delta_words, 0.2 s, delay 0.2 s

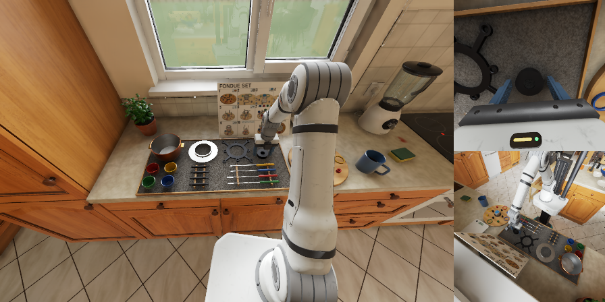R 190 663 569, -1 100 1, 100 1 5, 75. Base. Camera 687, 0 75 66, 100 0 0

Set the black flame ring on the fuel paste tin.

R up 1 close 27 B500500500
